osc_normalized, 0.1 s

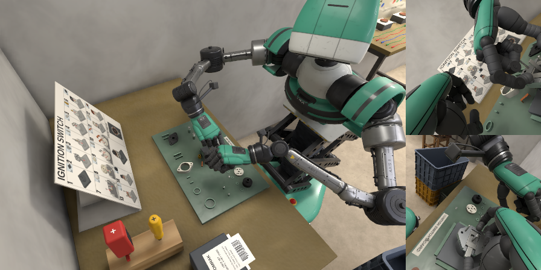R 527 -35 69, -20 1 -98, -5 100 2, 32, tips 16 15 108, 16 80 109, 6 45 63, -10 43 57, -22 42 51. L 605 67 89, 60 -14 -79, -63 53 -57, 2, tips 18 -34 106, 18 -60 108, 6 -44 75, -10 -40 66, -22 -39 59. Base. Camera 851 440 745, -34 -58 -74, -87 50 0

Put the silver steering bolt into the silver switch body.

[0.003, -0.001, 0.053, 0.000, 0.000, 0.000, 0.54, 0.003, 0.032, -0.006, 0.006, -0.035, -0.006, 0.000, -0.003, 0.034, 0.000, -0.007, 0.032, 0.002, -0.009, 0.025, 0.000, 0.000, 0.000, 0.000, 0.000, 0.000, 0.95, 0.000, 0.000, 0.000, 0.000, 0.000, 0.000, 0.000, 0.000, 0.000, 0.000, 0.000, 0.000, 0.000, 0.000, 0.000, 0.000, 0.000, 0.000]
